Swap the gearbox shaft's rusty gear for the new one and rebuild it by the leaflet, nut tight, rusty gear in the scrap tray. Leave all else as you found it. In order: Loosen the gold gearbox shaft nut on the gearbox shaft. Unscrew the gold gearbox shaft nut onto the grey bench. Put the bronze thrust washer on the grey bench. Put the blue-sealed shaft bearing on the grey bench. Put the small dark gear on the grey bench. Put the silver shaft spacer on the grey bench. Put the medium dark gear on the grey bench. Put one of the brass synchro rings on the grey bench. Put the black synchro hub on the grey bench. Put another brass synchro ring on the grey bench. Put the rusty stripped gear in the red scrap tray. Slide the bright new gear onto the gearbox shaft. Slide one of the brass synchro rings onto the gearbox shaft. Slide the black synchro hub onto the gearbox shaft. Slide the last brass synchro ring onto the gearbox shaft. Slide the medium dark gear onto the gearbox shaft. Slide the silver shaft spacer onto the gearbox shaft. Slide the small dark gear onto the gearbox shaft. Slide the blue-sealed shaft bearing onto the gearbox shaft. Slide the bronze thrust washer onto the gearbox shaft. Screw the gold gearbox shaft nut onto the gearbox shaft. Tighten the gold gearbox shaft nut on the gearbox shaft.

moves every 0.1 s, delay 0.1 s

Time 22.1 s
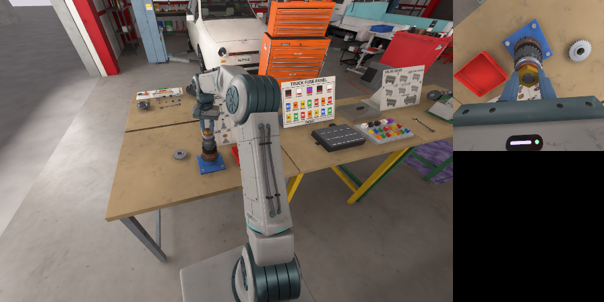C544 R477625413500600500400500509031e513544336

R500499499500446500500
R501498499500446500500e514504506
R501498499500445500500
R501498499500445500500
R501498499500446500500
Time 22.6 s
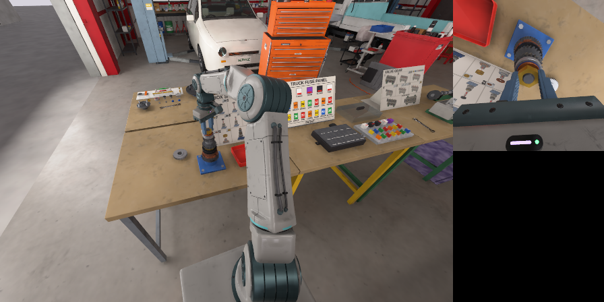C544 R477625413500600500440500420031e519546339

R501498499500446500500
R501498499501446500500
R501498499501446500500e514507506
R501498499501446500500
R501498500501446500500
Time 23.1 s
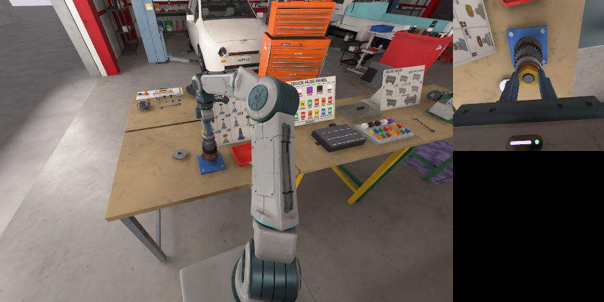C544 R477625413500600500535500406031e526549342

R501498500501446500500
R501498500500446500500
R501498500500458501500
R501498500501479501500
hold
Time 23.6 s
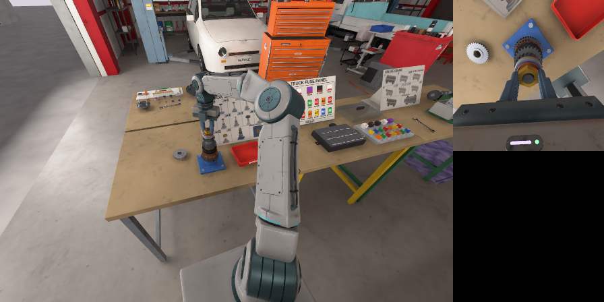C544 R477625413500600500596500473031e531553345

hold
R500498500500500501513
hold
hold
hold
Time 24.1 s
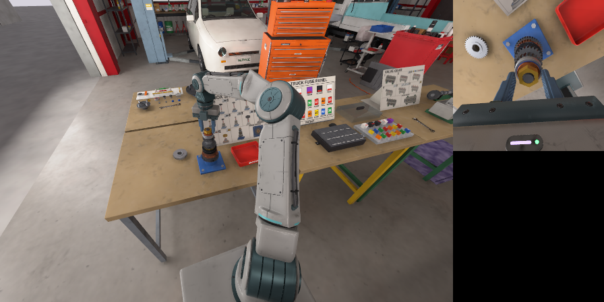C544 R477625413500600500598500478044e531553345

R500500500500504500500
R500500500500523500500
R500500500500543500500e493494496
R500500500500552500500
R500500500500554500500
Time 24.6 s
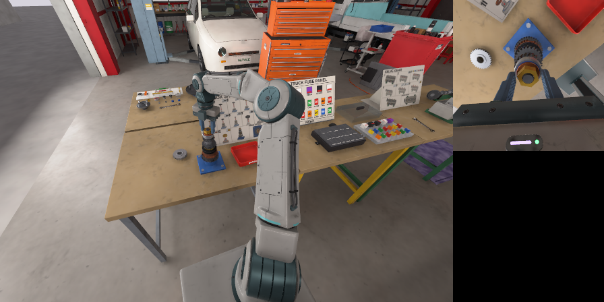C544 R477625413500600500586500448044e530552344

R500500500500554500500
R499500499499554500500
R500500500499554500500
R500500500500554500500
R500500500500554500500e490495495
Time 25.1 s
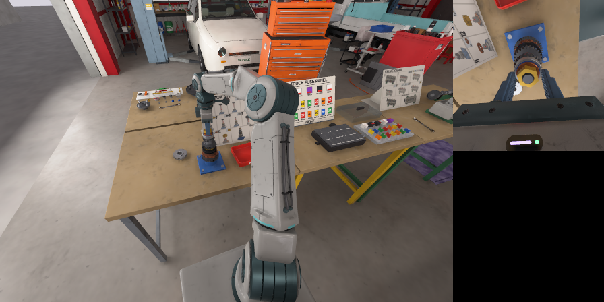C544 R477625413500600500502500400044e523548341

R500500499500555500500
R501500500500555500500
R500499500500554500500
R500500500499554500500
R500501500499554500500
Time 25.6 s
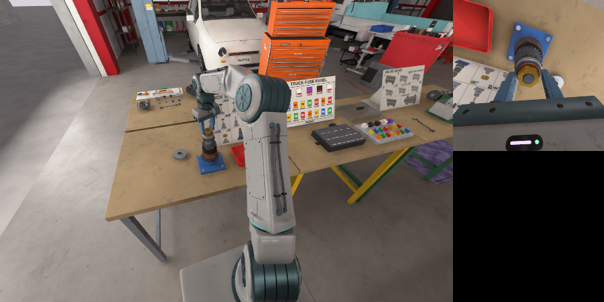C544 R477625413500600501417500445044e517545337

R500500500500554500500
R500499499500554500500e491498496
R500500500500554500500
R501501501500554500500
R500500500500554500500
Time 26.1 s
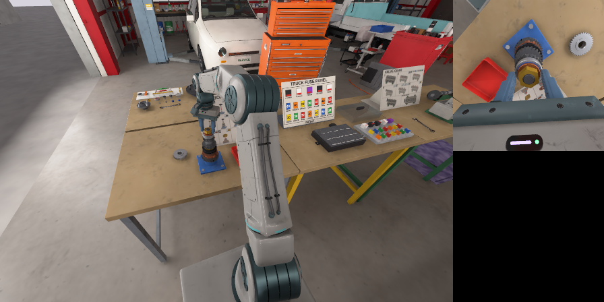C544 R477625413500600500409500541044e511544335

R500499499500554500500
R500500500500554500500
R500500500500554500500
R500500500500554500500
R500500500500554500500e492500498
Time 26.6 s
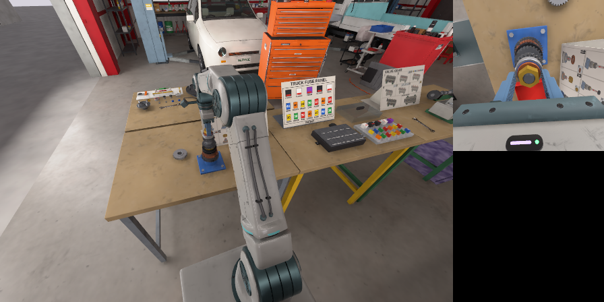C544 R477625413500600500486500599044e504543333

R500500500500554500500
R501500500500551500500
R500500500500532500500
R500500500500512500500
hold
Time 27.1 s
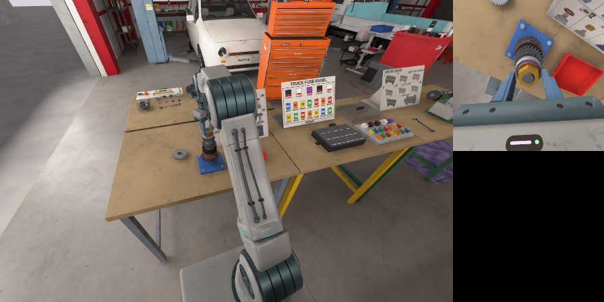C544 R477625413500600500567500574044e500544331

hold
R500500500500499500477
R500500500
hold
hold
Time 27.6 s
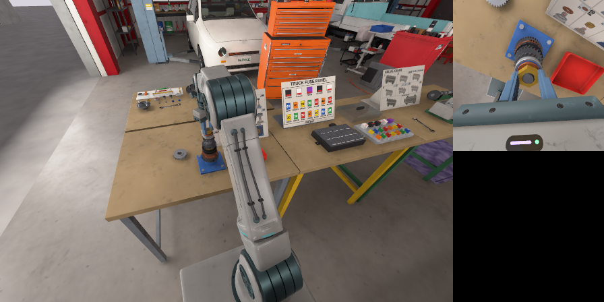C544 R477625413500600500568500574031e500544331

R500500500500497500490
R500500500500478500500
R500500500500457500500
R500500500500447500500
R500500499500446500500
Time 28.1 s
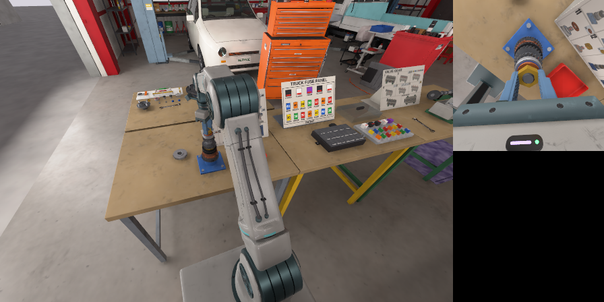C544 R477625413500600500532500595031e501543332

R500500499500446500500
R500500499500446500500
R500499499500446500500
R500499499500445500500e514501505
R500499499500445500500
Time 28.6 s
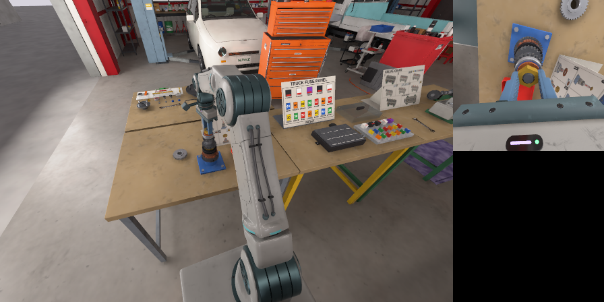C544 R477625413500600500437500578031e507544334

R500499499500446500500
R500499499500446500500
R500499499500446500500
R500499498500446500500
R500499498500445500500
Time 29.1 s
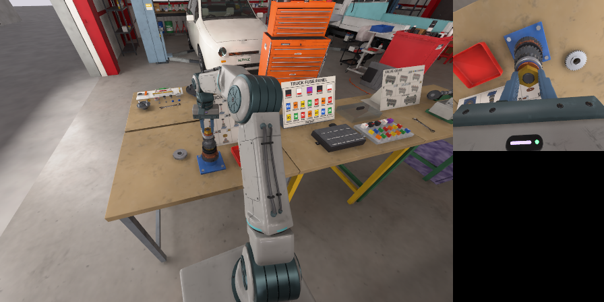C544 R477625413500600500401500489031e513545336

R500499498500445500500
R501499499500446500500e515504506
R501499499500446500500
R501499499500446500500
R501499499500446500500
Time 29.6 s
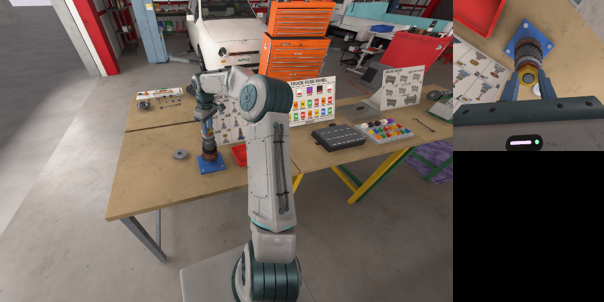C544 R477625413500600500457500410031e520547339

R501499499500446500500
R501498499500446500500
R501498499500445501500
R501498499500445501500e515509507
R501498500500446500500
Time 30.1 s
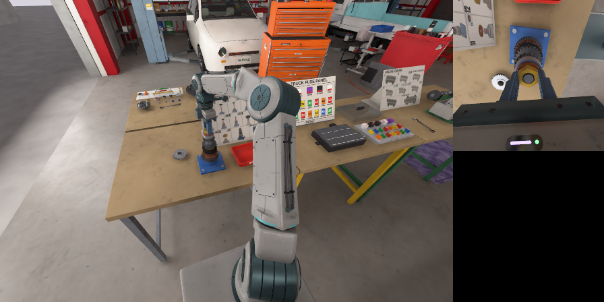C544 R477625413500600500553500415031e526549342

R501498500500446500500
R501498500500450500500
R501498500500468500500
hold
hold
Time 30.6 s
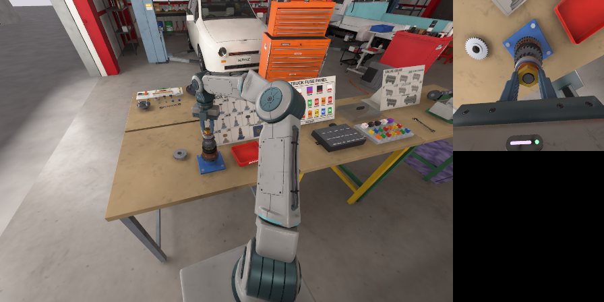C544 R477625413500600500598500478031e531553345

hold
R501498500500500500513
hold
hold
hold
R499501500500512500500
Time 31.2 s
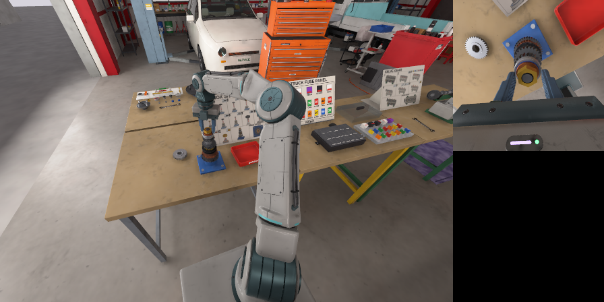C544 R478624413500600500598500478044e531553345

R499501500500534500500
R500500500500549500500e492493495
R500500500500553500500
R500500500500554500500
R500500499500554500500
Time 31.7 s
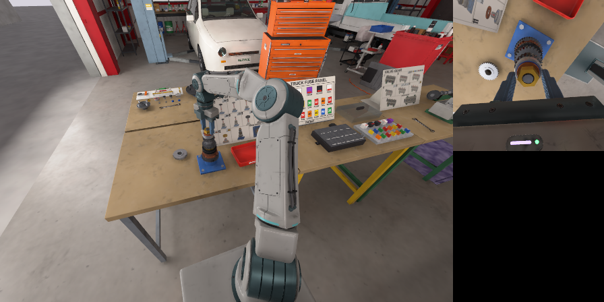C544 R477625413500600500567500425044e528551343

R500500499500554500500
R500500500500555500500
R500500500500555500500
R500499500500554500500
R500500500500554501500e491497496
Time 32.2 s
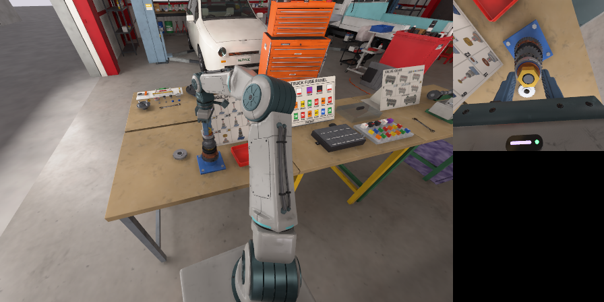C544 R477625413500600500472500404044e521547339

R500500500500554501500
R500500500499554500500
R500500500499554500500
R500500500500554500500
R501500499500554500500
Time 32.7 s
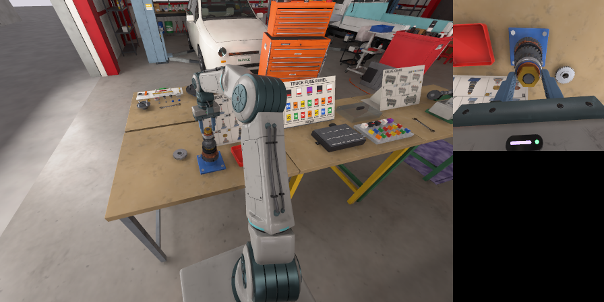C544 R477624413500600500404500472044e515545337

R500500499500554500500
R499500500500554500500e491498497
R500500500500554500500
R501500500500554500500
R500500500500554500500
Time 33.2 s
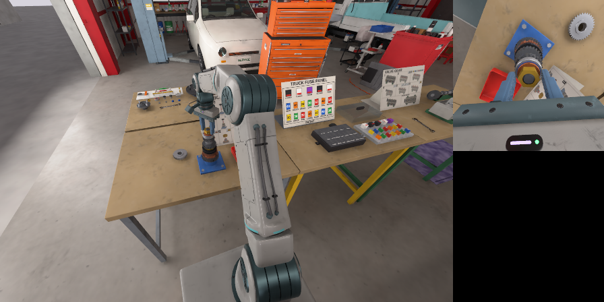C544 R477625413500600500425500566044e509544334

R499500500500554500500
R500500500500554500500
R500500500500554500500
R500500500500555500500
R500500500500555500500
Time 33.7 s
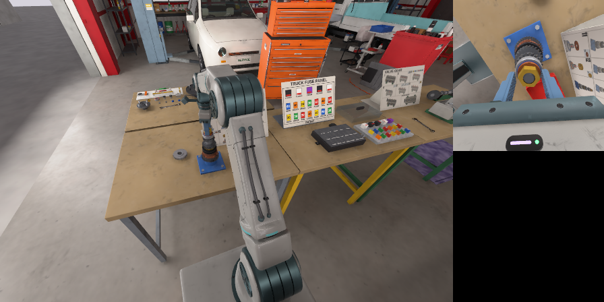C544 R477625413500600500516500599044e503543332

R500500500500542500500e494501499
R500500500500520500500
hold
hold
R500500500500500500477
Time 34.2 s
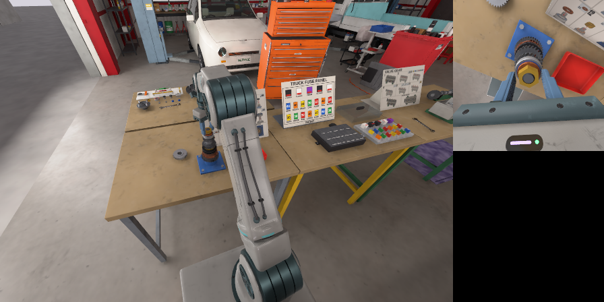C544 R477624413500600500568500573044e500543331

hold
hold
hold
R500500499500496500490
R500500499500478500500
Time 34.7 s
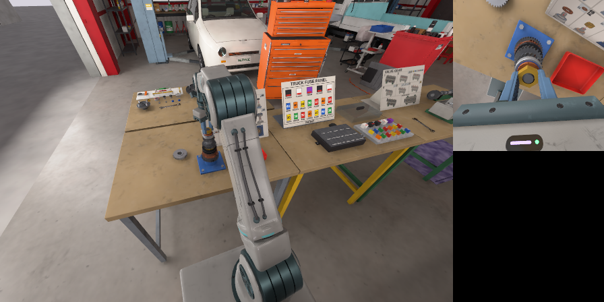C544 R477624413500600500568500573031e500543331

R500499499500457500500
R500499499500447500500
R500499499500445500500
R500499499500446500500
R500499499500446500500
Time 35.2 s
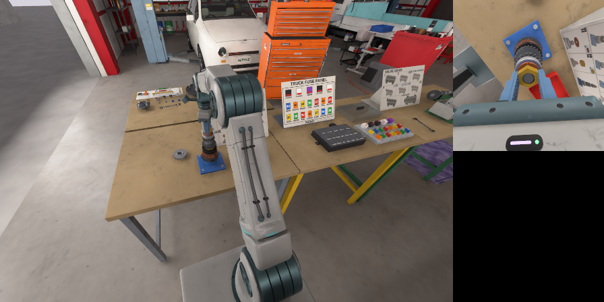C544 R477624413500600500502500600031e504543332

R500499499500445500500
R500499499500445500500
R500499499500445500500e514501505
R500499499500445500500
R500499499500446500500
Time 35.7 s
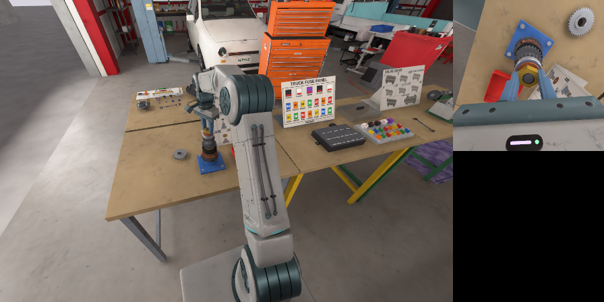C544 R477625413500600500417500556031e510544335

R500499499500446500500
R500499499500446500500
R500499499500445500500
R500499499500445500500
R501499499500446500500
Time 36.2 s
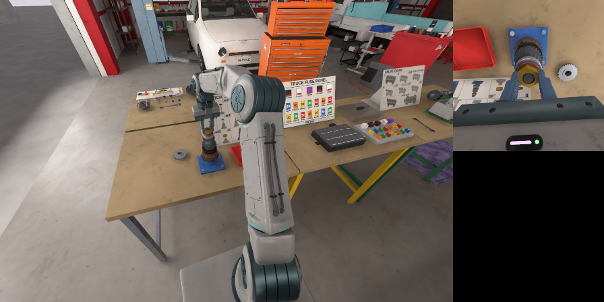C544 R477625413500600500409500459031e515545337

R501499499500446500500e515504506
R501498499500446500500
R501498499500446501500
R501498499500446500500
R501498499500446500500
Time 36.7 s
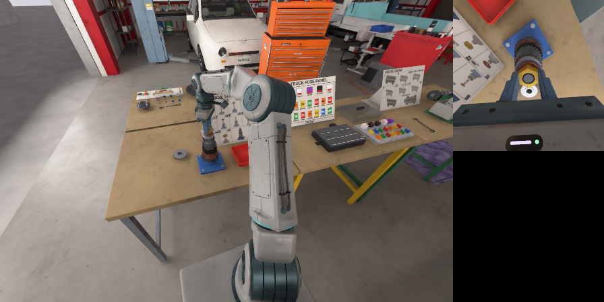C544 R477625413500600500485500401031e522548340

R501498499500446500500
R501498499500445500500e514509507
R501498500500446500500
R501498500500446500500
R501498500500449500500
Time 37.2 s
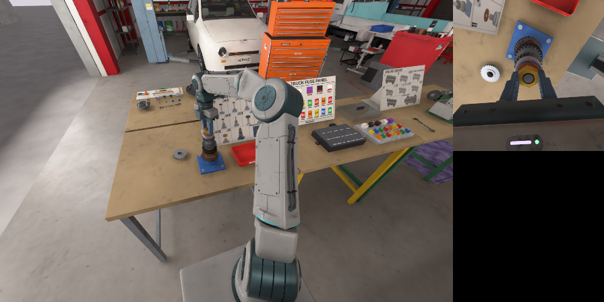C544 R477625413500600500576500435031e529551343

R501498500500468500500
hold
R500498500500498500500
hold
hold
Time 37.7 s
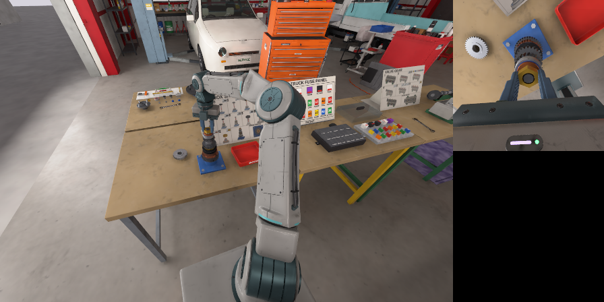C544 R477625413500600500598500478031e531553345

R501498500500500500513
hold
hold
hold
R499501500500504500500
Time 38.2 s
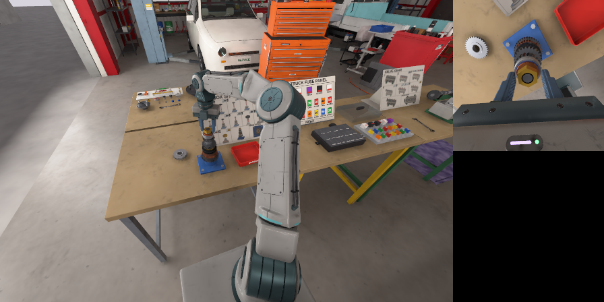C544 R478624413500600500598500478044e531553345

R499500499500523500500
R500500499500543500500
R500500500500552500500
R500500500500554500500e491494495
R500500500500554500500
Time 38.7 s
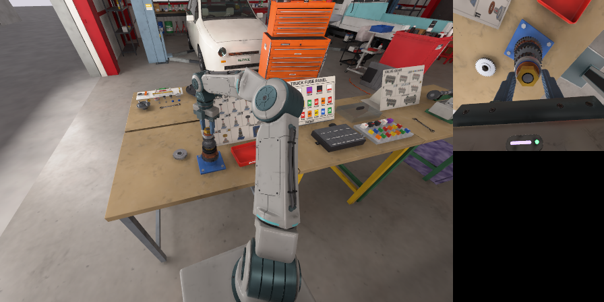C544 R477624413500600500574500432044e528551343

R500500500500554500500
R500500500500554500500
R500500500500554500500
R500500500500554500500
R500499500500555500500
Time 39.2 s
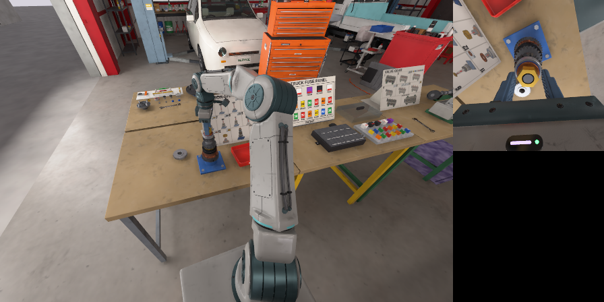C544 R477624413500600500482500402044e522547340

R500500500500554500500
R500500500500554500500
R500500500500554500500e492497496
R500500500500554500500
R501500500500554500500
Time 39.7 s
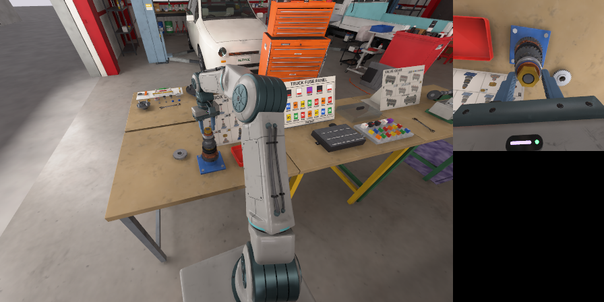C544 R477624413500600500407500462044e516545337

R500500500500554500500
R500500499500554500500
R500500500500555500500
R500500500500555500500
R500500500500554500500
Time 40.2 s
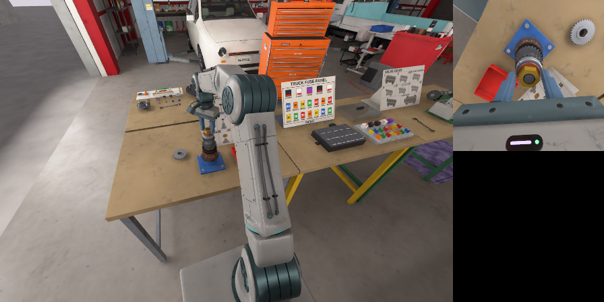C544 R477624413500600500419500558044e509544335

R501500500500554500500
R500500500500554500500
R500500500500554500500e492499497
R500500500500554500500
R501500500500554500500
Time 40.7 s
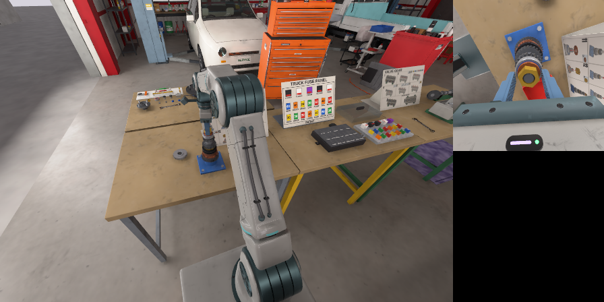C544 R477624413500600500506500600044e503544333

R500500500500550500500
R499500500500532499500
R500500500
hold
hold
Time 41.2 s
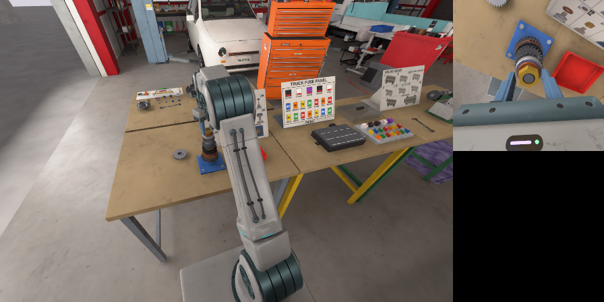C544 R477624413500600500568500573044e499544332

R500500500500500500477
R500500500
hold
hold
R500500499500488500490
